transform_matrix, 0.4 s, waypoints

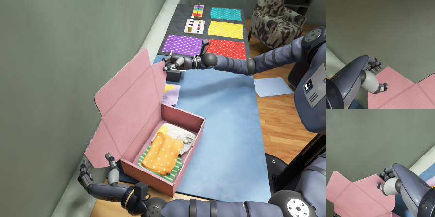R 691 -74 1050, 53 84 -3, 85 -53 0, 0, tips 16 46 122, 20 61 123, 3 54 128, -12 55 121, -28 83 110. L 797 403 1050, 57 -82 -4, -82 -57 0, 48, tips 15 -16 125, 21 -78 125, 4 -78 125, -13 -79 122, -28 -81 109. Base. Camera 551 648 1588, 14 -66 -73, -98 -19 -1
right matrix: 0.018 0.845 0.534 0.691 0.030 -0.534 0.845 -0.074 0.999 0.001 -0.035 1.050; gripper: 0.000; thumb: 0.016 0.046 0.122; index: 0.020 0.061 0.123; middle: 0.003 0.054 0.128; ring: -0.012 0.055 0.121; little: -0.028 0.083 0.110
left matrix: 0.022 -0.823 0.568 0.797 -0.028 -0.568 -0.822 0.403 0.999 0.002 -0.036 1.050; gripper: 0.048; thumb: 0.015 -0.016 0.125; index: 0.021 -0.078 0.125; middle: 0.004 -0.078 0.125; ring: -0.013 -0.079 0.122; little: -0.028 -0.081 0.109
base: 0.000 0.000 0.000

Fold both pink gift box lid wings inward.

right matrix: 0.019 0.872 0.489 0.684 0.032 -0.489 0.872 -0.074 0.999 -0.001 -0.037 1.051; thumb: 0.016 0.066 0.112; index: 0.020 0.060 0.122; middle: 0.006 0.025 0.108; ring: -0.012 0.053 0.120
left matrix: 0.022 -0.823 0.568 0.798 -0.028 -0.569 -0.822 0.402 0.999 0.002 -0.036 1.050
